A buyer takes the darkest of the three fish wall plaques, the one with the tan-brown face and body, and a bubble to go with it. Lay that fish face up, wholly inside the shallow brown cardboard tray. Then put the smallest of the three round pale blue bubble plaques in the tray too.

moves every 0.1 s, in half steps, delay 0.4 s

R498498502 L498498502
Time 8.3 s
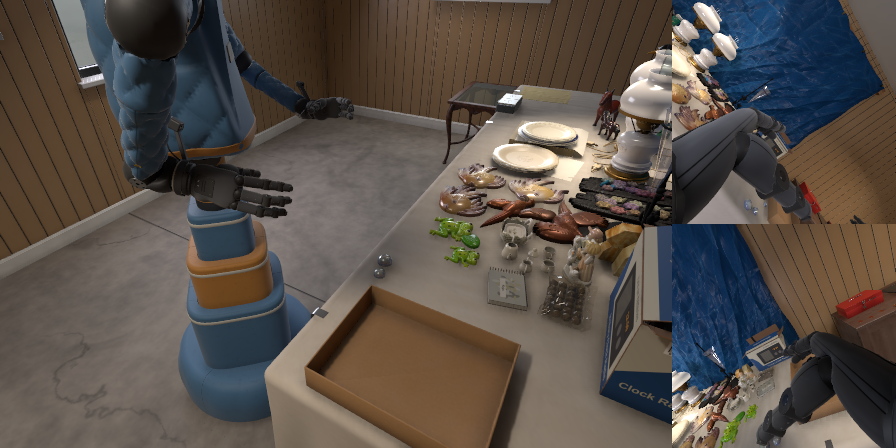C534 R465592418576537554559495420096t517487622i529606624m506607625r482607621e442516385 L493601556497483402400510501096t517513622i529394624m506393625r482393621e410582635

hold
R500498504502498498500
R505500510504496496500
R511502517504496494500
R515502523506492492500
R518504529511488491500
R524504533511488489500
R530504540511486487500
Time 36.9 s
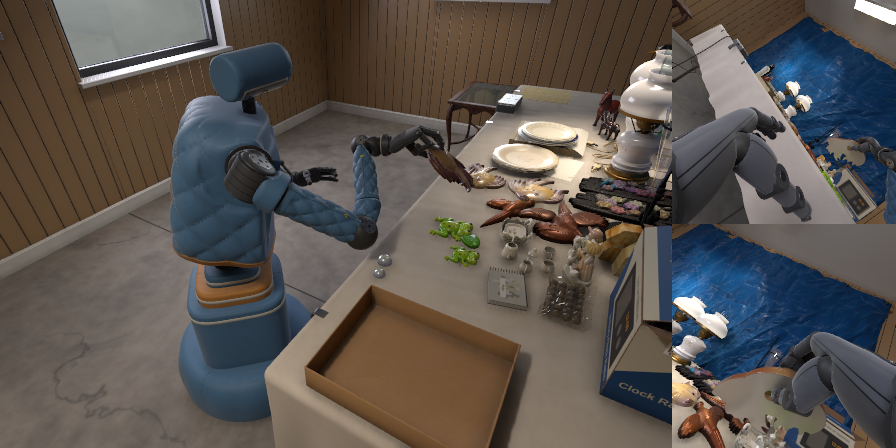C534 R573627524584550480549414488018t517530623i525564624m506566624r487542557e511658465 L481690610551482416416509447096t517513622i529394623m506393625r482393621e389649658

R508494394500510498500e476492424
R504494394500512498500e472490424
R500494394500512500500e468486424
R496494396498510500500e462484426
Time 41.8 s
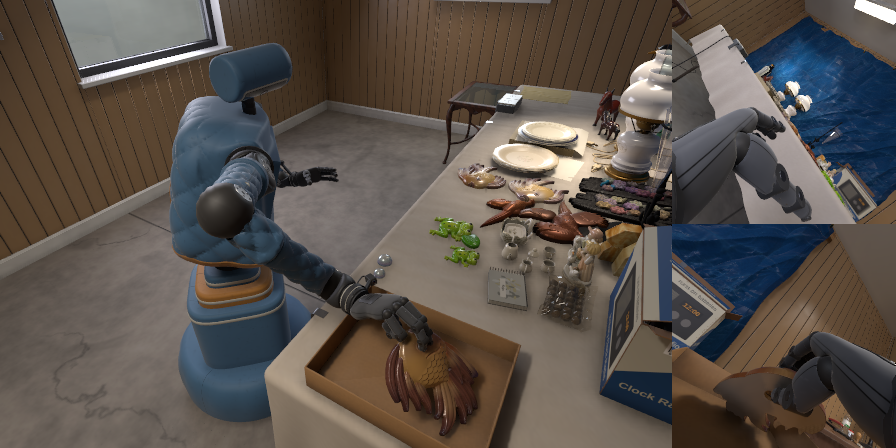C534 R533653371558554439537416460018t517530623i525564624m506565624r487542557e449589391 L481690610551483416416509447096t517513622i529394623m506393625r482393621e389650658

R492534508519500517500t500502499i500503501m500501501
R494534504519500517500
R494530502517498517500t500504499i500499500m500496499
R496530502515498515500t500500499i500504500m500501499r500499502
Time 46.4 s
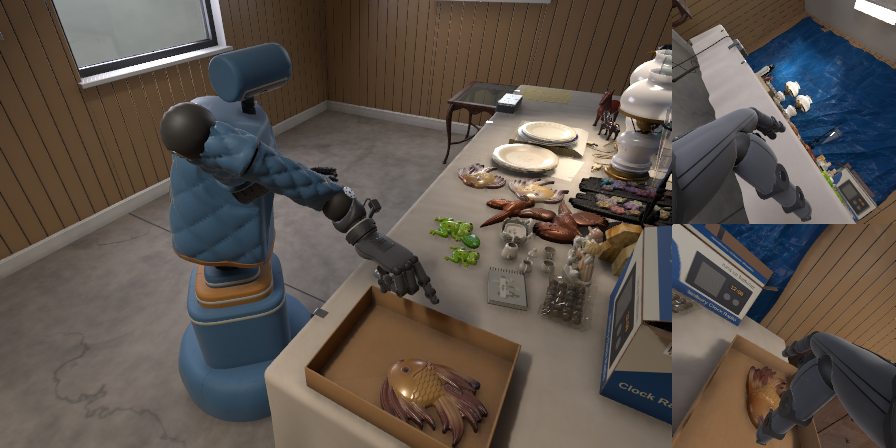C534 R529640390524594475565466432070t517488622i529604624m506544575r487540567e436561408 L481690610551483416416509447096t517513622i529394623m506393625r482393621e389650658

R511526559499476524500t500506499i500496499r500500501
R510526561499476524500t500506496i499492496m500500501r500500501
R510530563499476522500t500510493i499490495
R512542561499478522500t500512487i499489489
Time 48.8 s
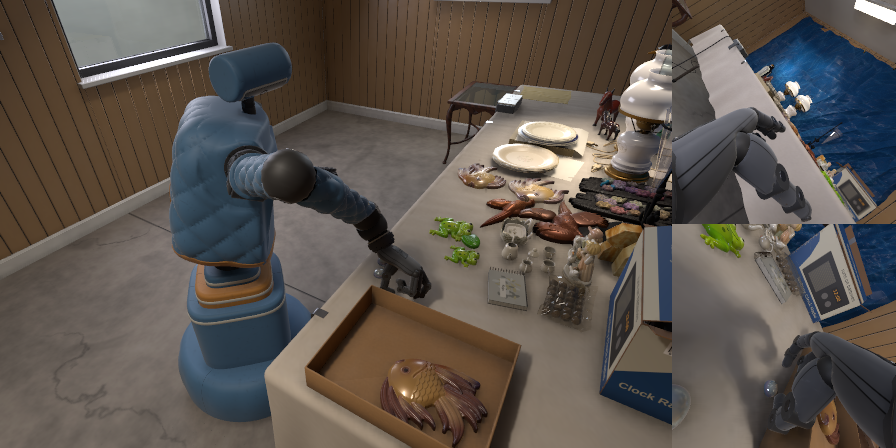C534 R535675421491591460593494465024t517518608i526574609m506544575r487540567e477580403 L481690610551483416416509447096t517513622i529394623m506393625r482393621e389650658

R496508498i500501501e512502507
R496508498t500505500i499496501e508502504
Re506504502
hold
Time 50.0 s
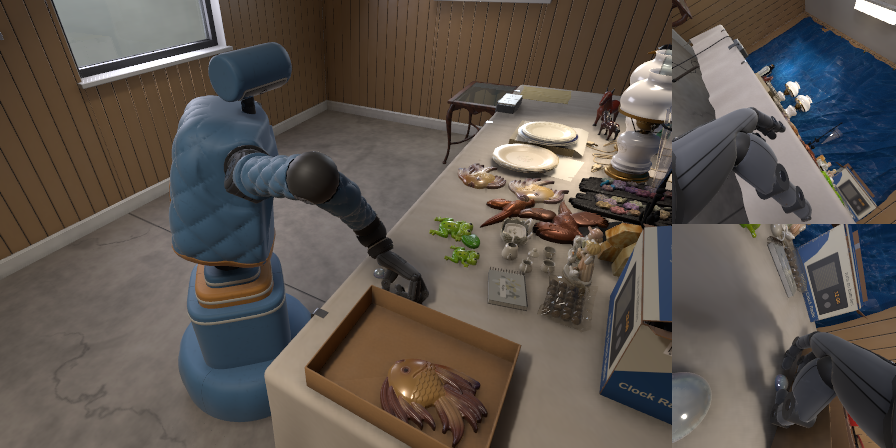C534 R535679420490586449593491465016t517524607i526570608m506544575r487540567e486583407 L481690610551482416416509447096t517513622i529394623m506393625r482393621e389650658

Rt500502500
Ri499496501
Rt500502500
Rt500502500i500497501
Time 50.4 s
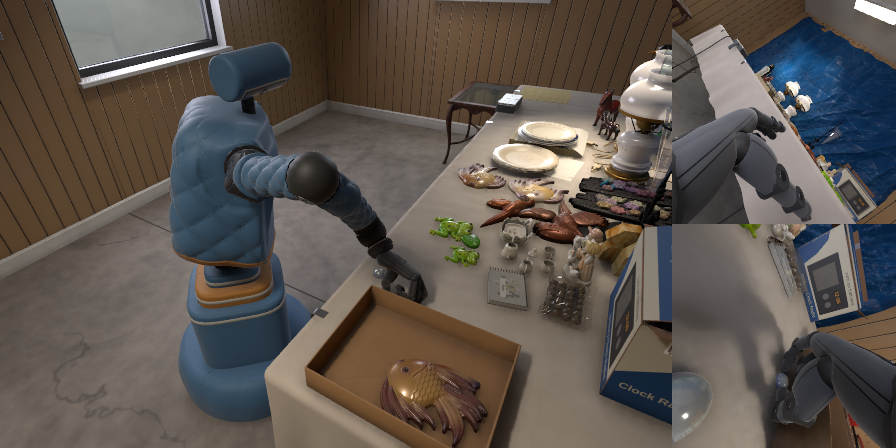C534 R535679420490586450593491466012t517527607i526567608m506544575r487540567e486583407 L481690610551482416416509447096t517513622i529394623m506393625r482393621e389650658

Rt500502500i500497501
Rt500498500i500501501
Rt501500499i500499500m500500499r500500499
Rt501502499i500498500m500500497r500500497
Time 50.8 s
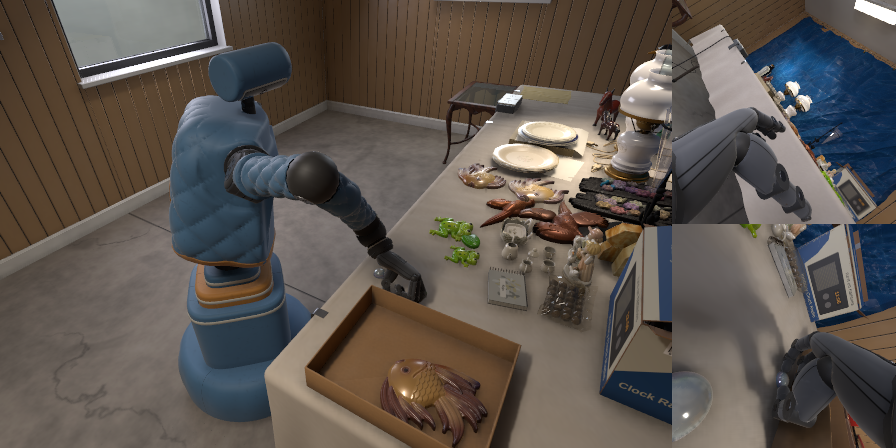C534 R534679421490586450593491466008t517529607i526564607m506544575r487540567e486583407 L481690610551482416416509447096t517513622i529394623m506393625r482393621e389650658

hold
Rm500500497r500500497
Rm500500497r500500497
Rm500500497r500500497
Rm500500497r500500497
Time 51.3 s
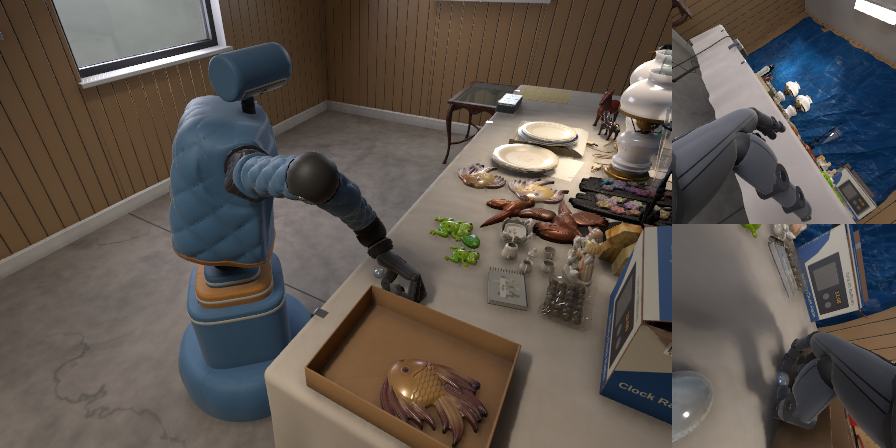C534 R534680420489586450593491466008t517530607i526564607m506544574r487540566e486584407 L481690610551482416416509447096t517513622i529394623m506393625r482393621e389650658

Rm500500497r500500497
R494506498504500502500m500500497r500501498
R496506500508500502500
R498506504514500501500
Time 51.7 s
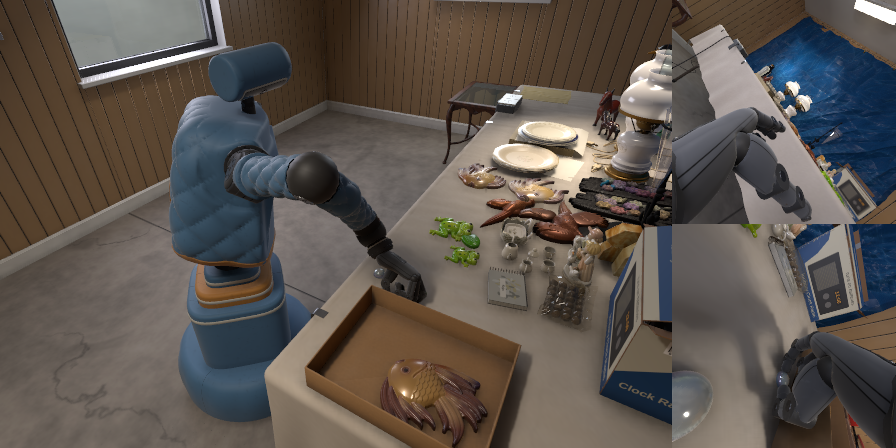C534 R534680420489586450593491466008t517530607i526564607m506544570r487540561e486583407 L481690610551482416416509447096t517513622i529394623m506393625r482393621e389650658

R500506508522498497500m500501499r500501499
R501504510528498496500
R503504510530500494500e461510476
R505504510530500494500
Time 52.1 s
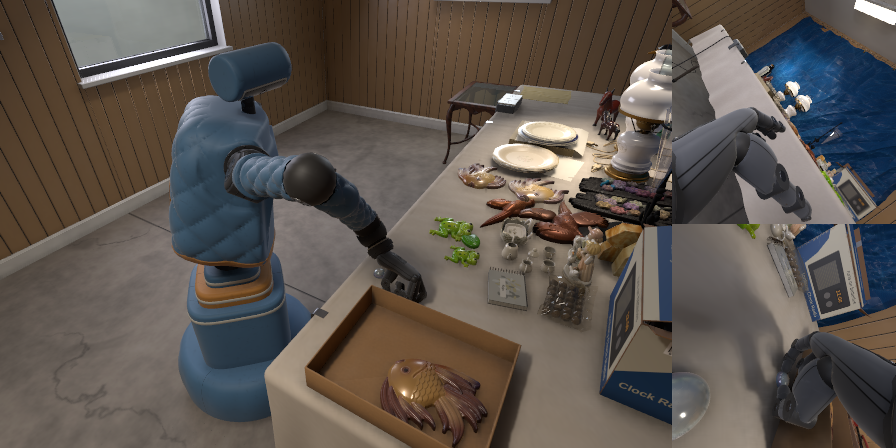C534 R534680421489587453593492465008t517530607i526563607m506544566r487541559e485584406 L481690610551482416416509447096t517513622i529394623m506393625r482393621e389650658

R505504512532500494500
R503504510532500494500
R502504508530498494500
R502504508524498495500
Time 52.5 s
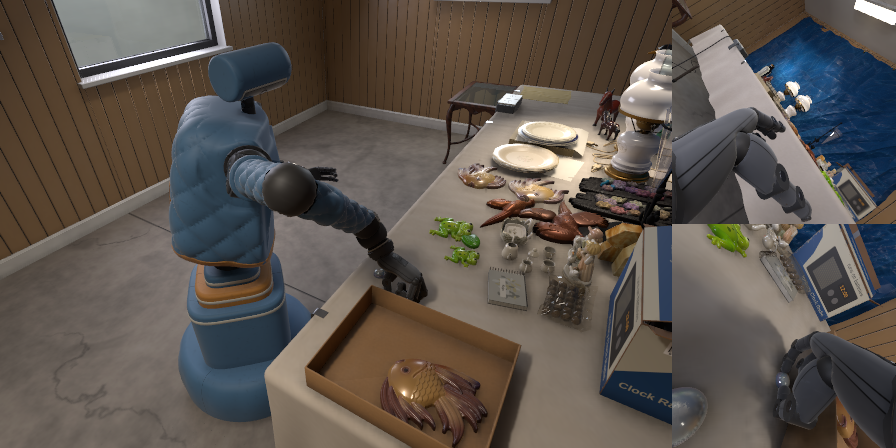C534 R536680423494596471593495464008t516529607i525563607m506545566r487542558e476585400 L481690610551482416416509447096t517513622i529394623m506393625r482393621e389650658

R502504506518500497500
hold
R498502502504500498500
hold
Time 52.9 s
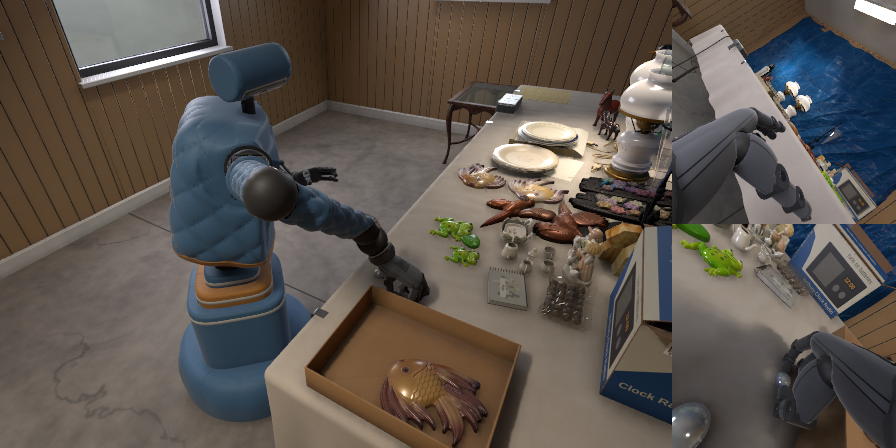C534 R537681426499600493593499464008t517530607i525563608m506545566r487542558e468585397 L481690610551482416416509447096t517513622i529394623m506393625r482393621e389650658

hold
R496498500
R498494500
R498488502i500497499
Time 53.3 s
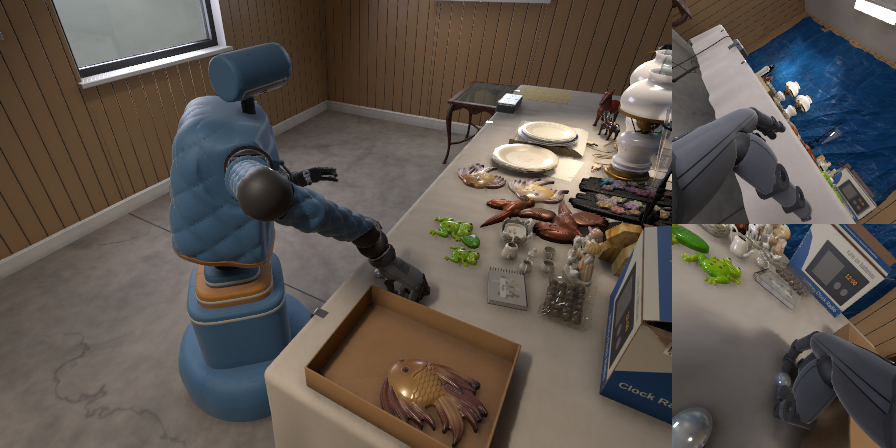C534 R538681427500600499593499464008t517530606i525563608m506545566r487542558e466585396 L481690610551482416416509447096t517513622i529394623m506393625r482393621e389650658

R498482500t501501500i500498499m500499501r500500501
R498478500m500499502r500500502
R498480500i500498500
R498482500m500500502
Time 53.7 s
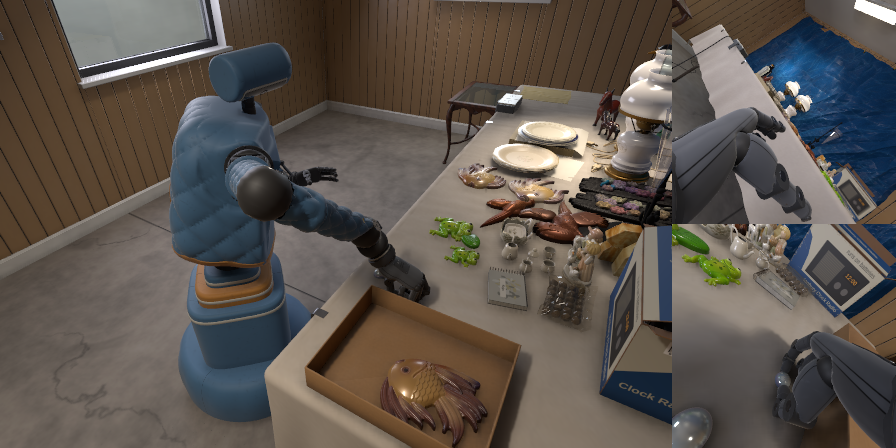C534 R538680427500600500593500464008t517530607i525563608m506545566r487542558e466585396 L481690610551483416416509447096t517513622i529394623m506393625r482393621e389650658

R498488500
R498492500
hold
hold
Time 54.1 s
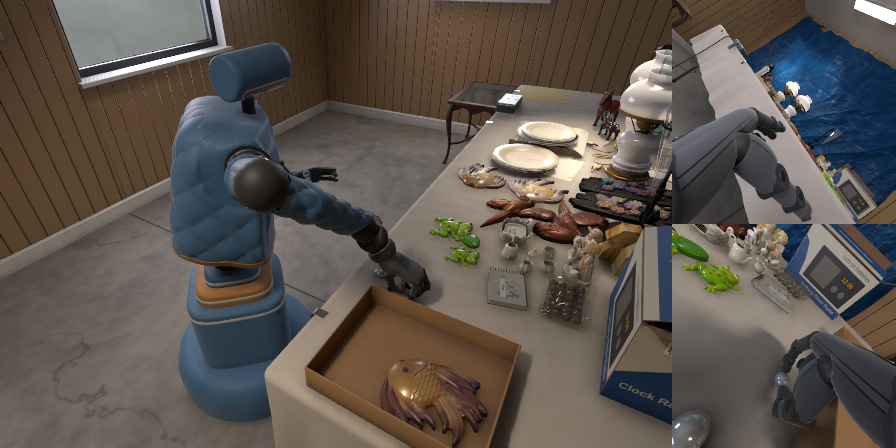C534 R538676427500600500593500464007t518529607i525563608m506544567r487542560e465581397 L481690610551482416416509447096t517513622i529394623m506393625r482393621e389650658

hold
R498484500
R498466500e495466516
R498444500e486446527
R496428498500502500500e478434537
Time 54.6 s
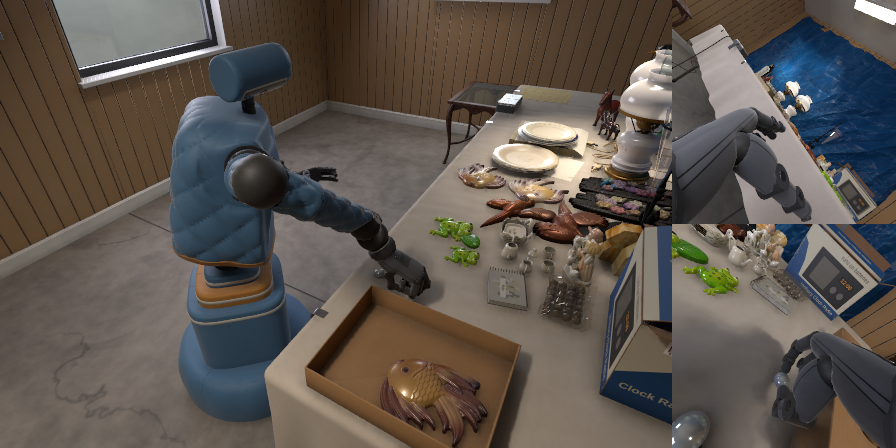C534 R538675427500600500593500464008t518529607i525563609m506544568r487542560e464580398 L481690610551483416416509447096t517513622i529394623m506393625r482393621e389650658

R491426481500506500500
R486434461500512500500e457456523
R482464435500522500500e458488499
R475494416500530500500e468502492
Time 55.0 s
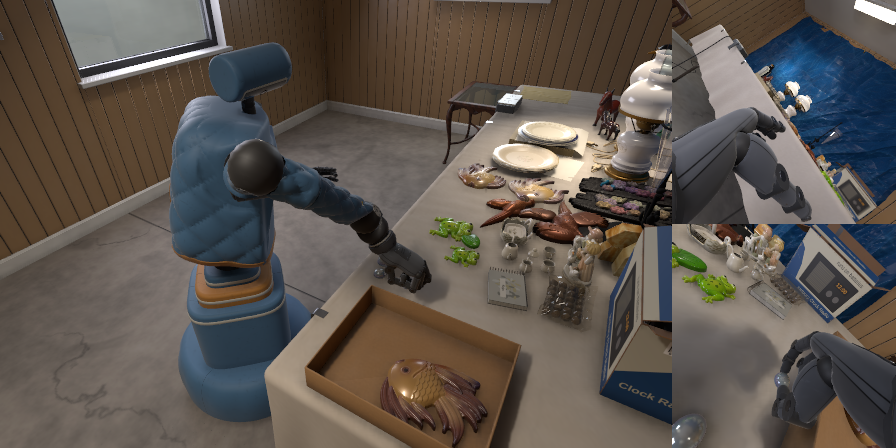C534 R538669427500600500593500464008t518529607i525563609m506544568r487542560e462573401 L481690610551482416416509447096t517513622i529394623m506393625r482393621e389650658

R473508410500532502500
R475510416500530502500
R482508437500522500500
R486504461500514500500
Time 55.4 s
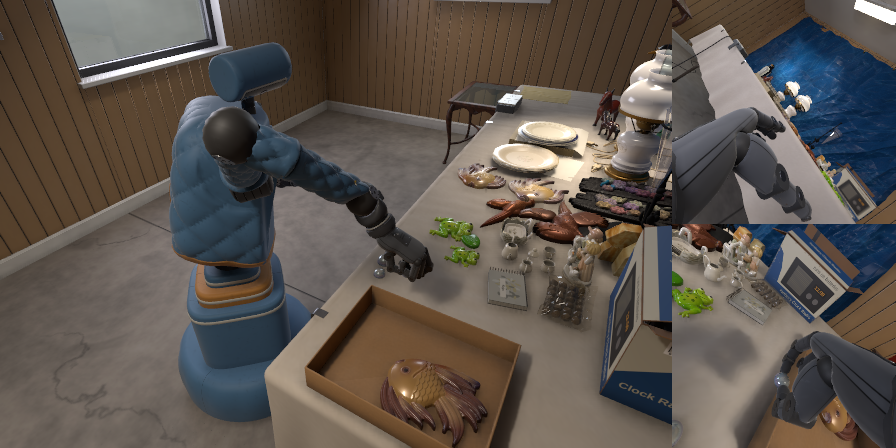C534 R535656419501600500589499455008t518529607i525563609m506544568r487542560e453563406 L481690610551482416416509447096t517513622i529394623m506393625r482393621e389650658

R493500482
R496498494498502500500
hold
hold
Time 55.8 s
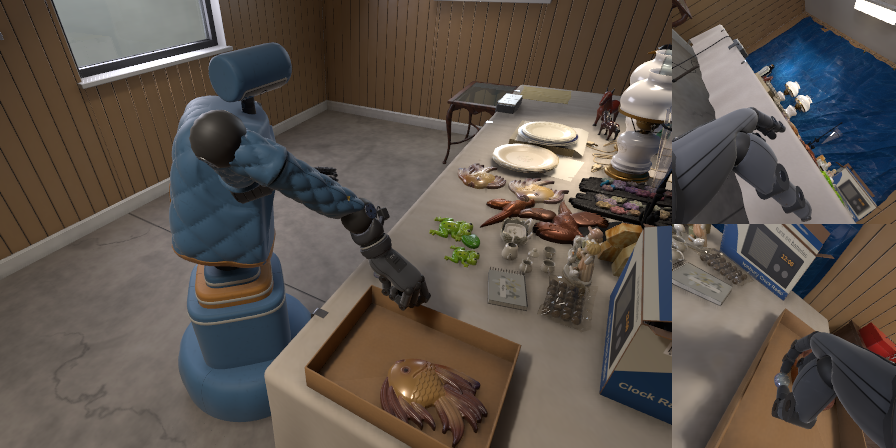C534 R530658401500600501578500437008t518529607i525563609m506544568r487542560e448564405 L481690610551482416416509447096t517513622i529394623m506393625r482393621e389650658

hold
hold
R500498502
hold
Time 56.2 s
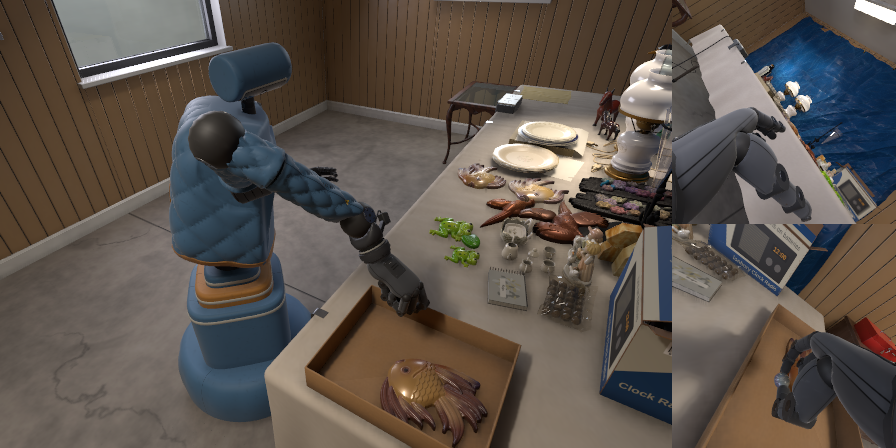C534 R529659399500600500576500435008t518529607i525563609m506544568r487542560e448564405 L481690610551483416416509447096t517513622i529394623m506393625r482393621e389650658

R498496502
hold
hold
hold
R498514500
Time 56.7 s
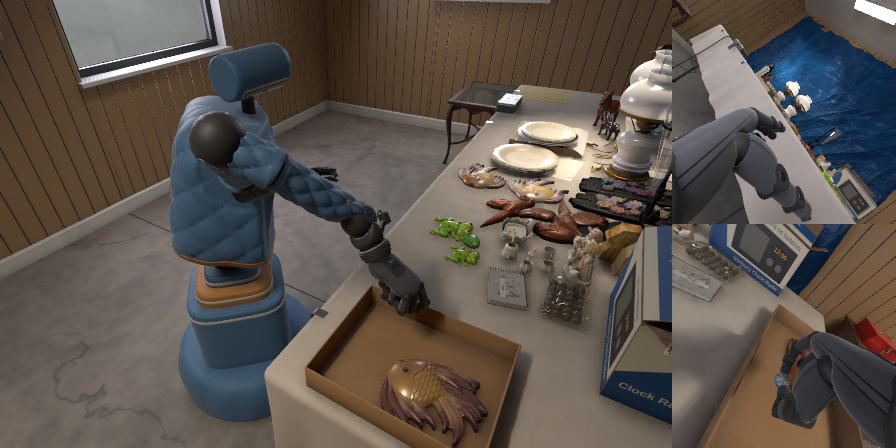C534 R530659399500600500576500435008t518529607i525563609m506544568r487542560e448564405 L481690610551483416416509447096t517513622i529394623m506393625r482393621e389650658

R498532500
R498554500
R498570500
R498568500
R500554500
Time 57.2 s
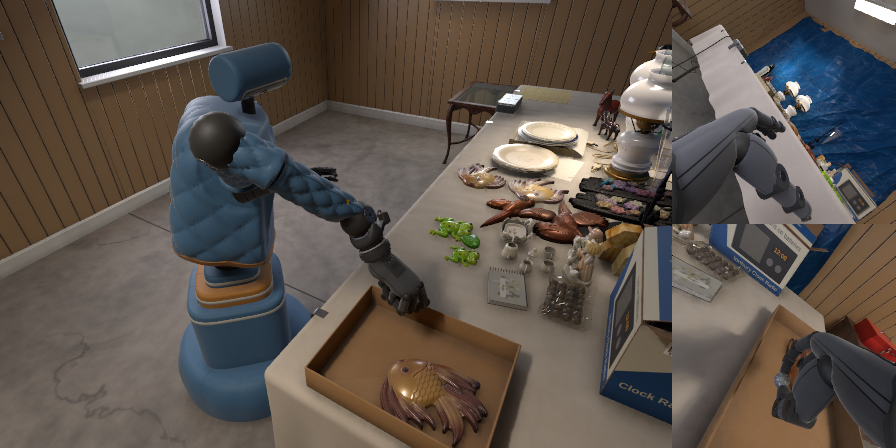C534 R530660399500600500576500435008t518529607i525563609m506544568r487542560e449565404 L481690610551482416416509447096t517513622i529394623m506393625r482393621e389650658

R498536500
R498520500t500502500r500499501
R498508500t500501500i500499500r500500501
Rt500499500i500501500r500501500
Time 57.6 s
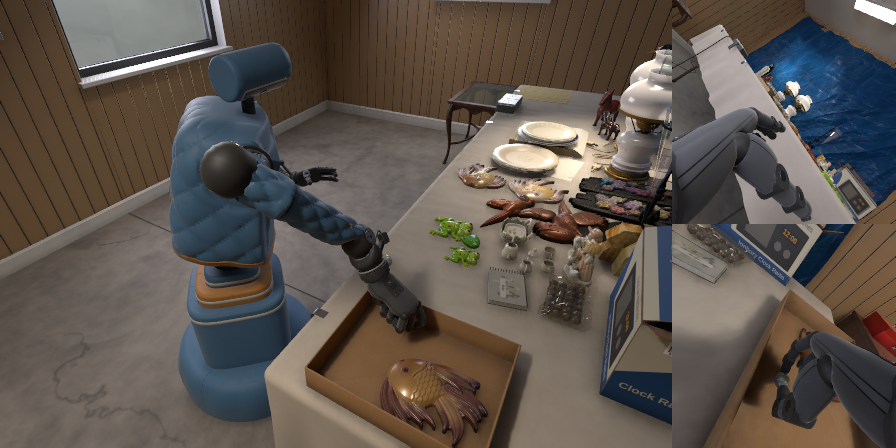C534 R530674399500600500576500435008t518529607i525563609m506544568r487542560e453576397 L481690610551483416416509447096t517513622i529394623m506393625r482393621e389650658

Rt500498500i500502500r500501499
Rt500497500i500503500
Rt500497501i500503501
Rt500493502i501507501m500500501r500499501
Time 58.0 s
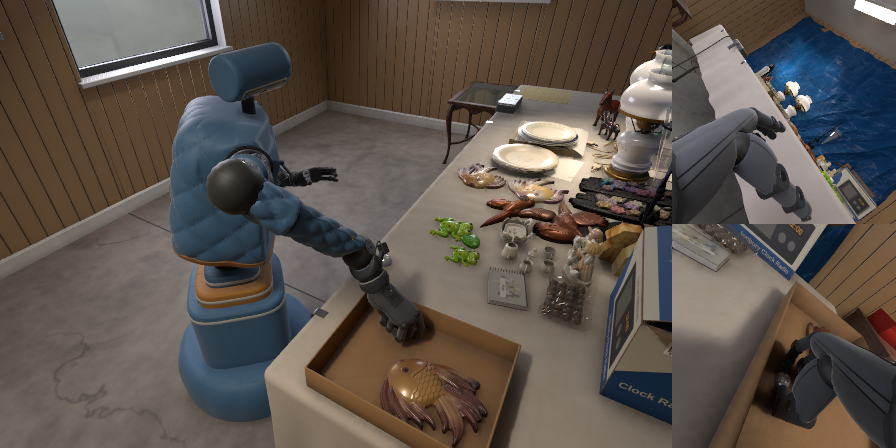C534 R530679399500600500576500435008t518529607i525563609m506544568r487541561e454580395 L481690610551482416416509447096t517513622i529394623m506393625r482393621e389650658

Rt500491501i501509501m500500504r500499504
Rt500491501i501510501m500500505r500499505
Rt500493500r500499505
Rt500495500i501505500m500500503
Rt499499501i500502501
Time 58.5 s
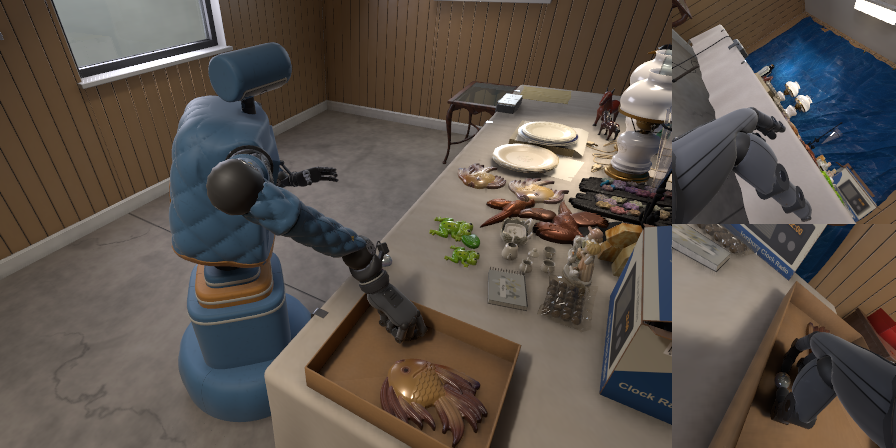C534 R530679399500600500576500435014t518525607i526567608m506544569r487542560e454581395 L481690610551482416416509447096t517513622i529394623m506393625r482393621e389650658

Rt500502500i500499500
Rt500505500i500496500m500500497r500500497
Ri500495499
R496498500m500500497r500500497
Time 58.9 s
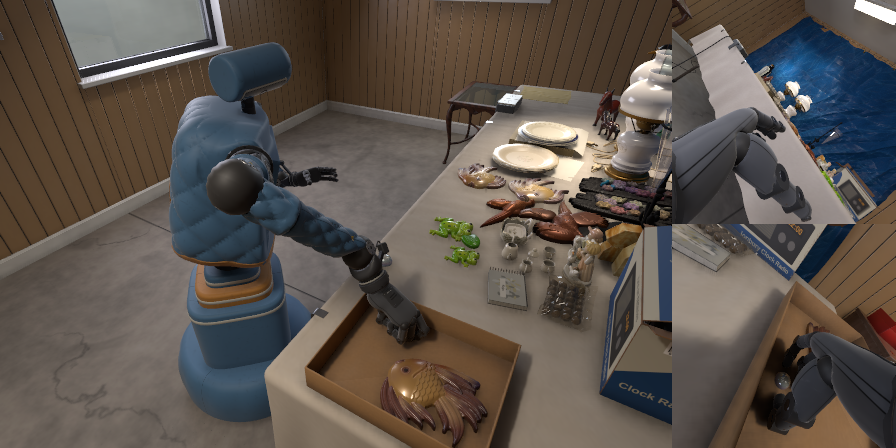C534 R530679399500600500576500435025t518517607i526574608m506544574r487540566e454580395 L481690610551482416416509447096t517513622i529394623m506393625r482393621e389650658

R496482500t500503500m500500497r500500497
R498462500t500499500i500502501m500500503r500500504
R498432502m500500504r500500504e486446527
R496408504500500498500t499496500i500504501e476428541
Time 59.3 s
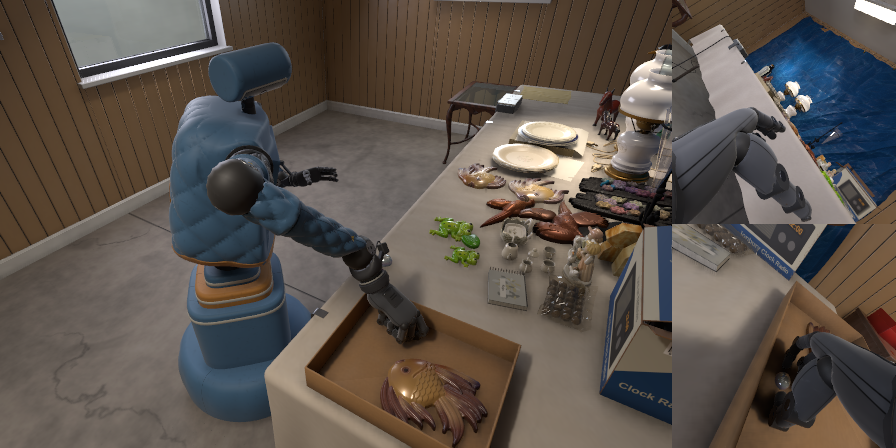C534 R530680399500600500576500435020t518521607i526570608m506544572r487540564e454581395 L481690610551482416416509447096t517513622i529394623m506393625r482393621e389650658

R487396509494498492500e455428543
R475400519489494485500t500497500i500503500e432452532
R464424526485492479500t500496500i500504500e419482515
R463448524481490475500e420514495
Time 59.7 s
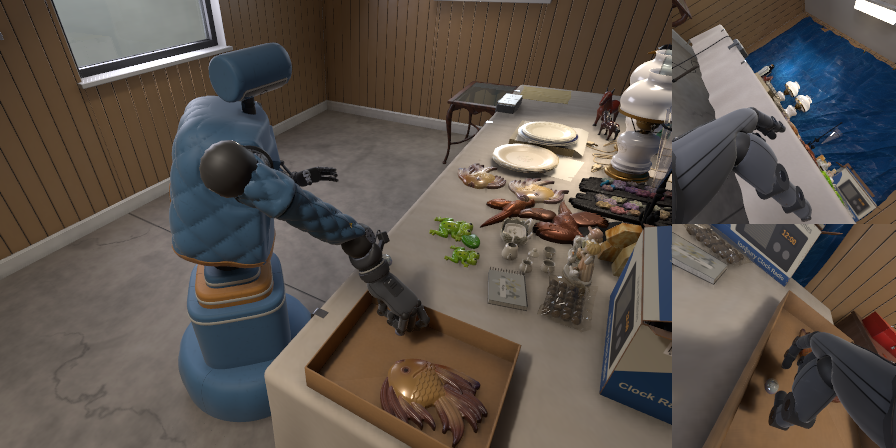C534 R530669399500600500576500435020t518521607i526571609m506544574r487540566e452574398 L481690610551483416416509447096t517513622i529394623m506393625r482393621e389650658

R482462505480490473500t500494504i500506504e435532484
R503466484480490473500t500497501i500502501
R510470473482490473500t500494506i500506507
R506468468481490475500t500497504i500503504
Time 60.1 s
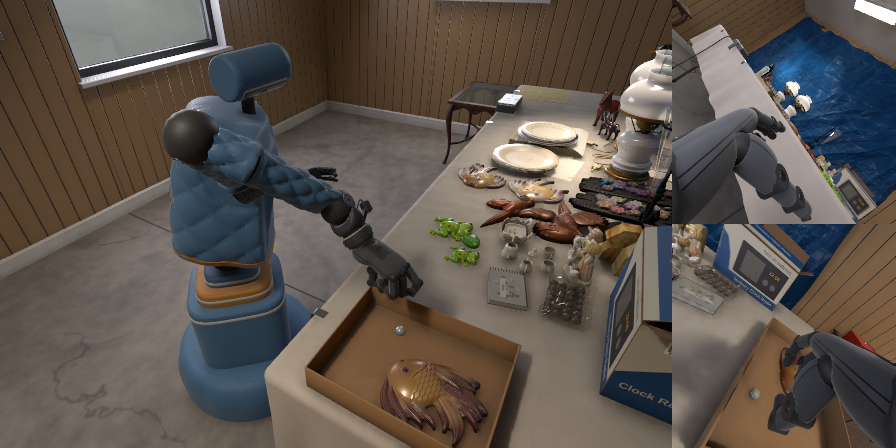C534 R524650403513599491578484439026t517517607i527576609m506544575r487540566e438563406 L481690610551482416416509447096t517513622i529394623m506393625r482393621e389650658

R500474474485492481500t500496506i500505506
R497484484491496487500
R498492492t500498503i500502503
R498496498500500498500t500498502
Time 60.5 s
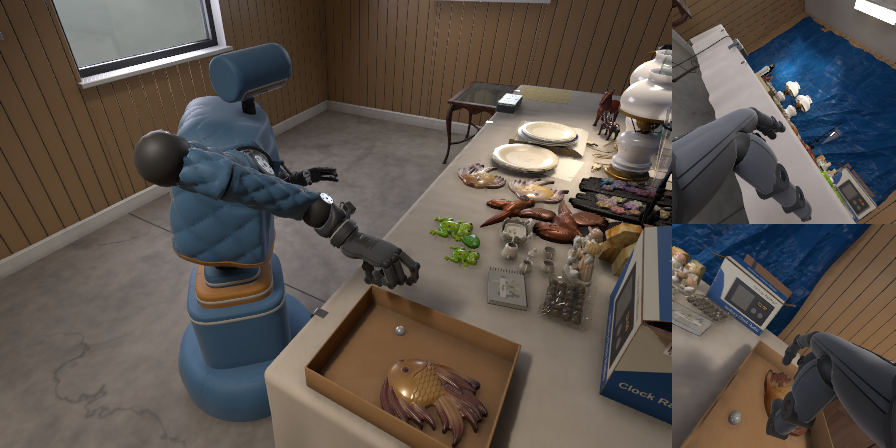C534 R525643399535591478576459449035t517512612i527582614m506544575r487540566e425570403 L481690610551482416416509447096t517513622i529394623m506393625r482393621e389650658

R498498500
hold
hold
hold
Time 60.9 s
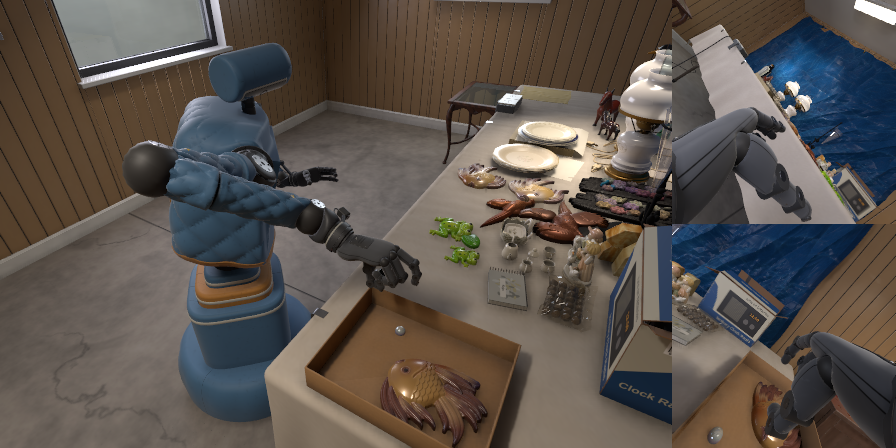C534 R526640396542587474574450454040t517508616i527585619m506544575r487540566e420574402 L481690610551483416416509447096t517513622i529394623m506393625r482393621e389650658

hold
hold
hold
hold
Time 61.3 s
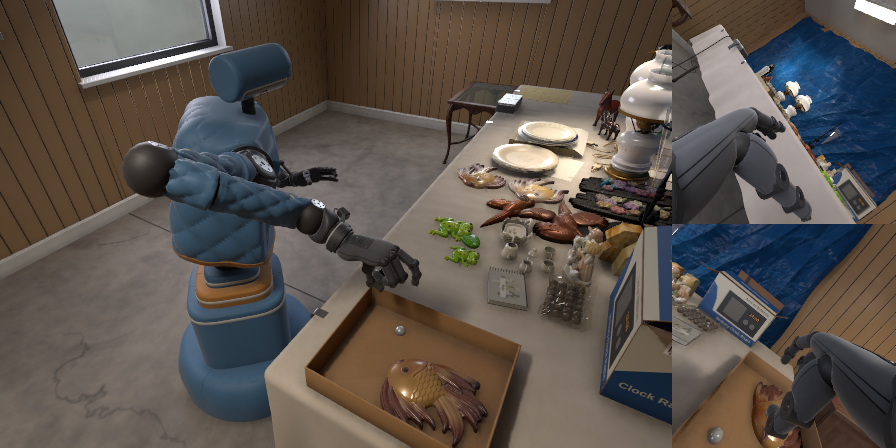C534 R525640396542587474574450454041t517507617i527585619m506544575r487540566e419575401 L481690610551483416416509447096t517513622i529394623m506393625r482393621e389650658

hold
hold
hold
hold
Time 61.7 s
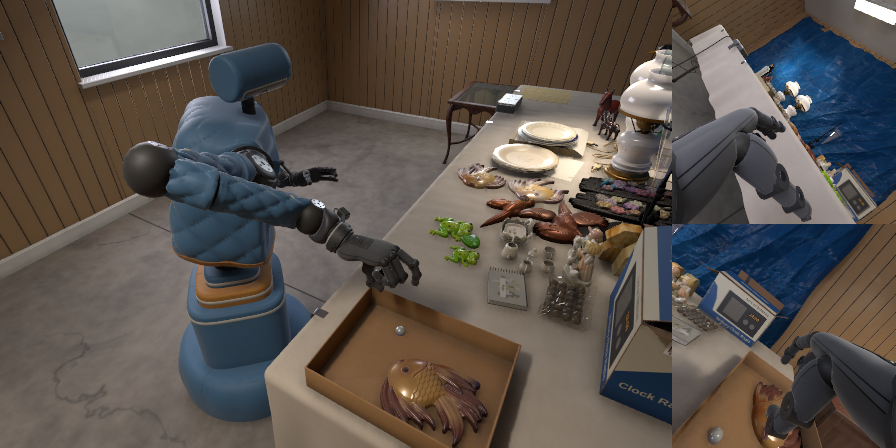C534 R525640396542587474574450454041t517507617i527585619m506544575r487540566e419575401 L481690610551483416416509447096t517513622i529394623m506393625r482393621e389650658

done
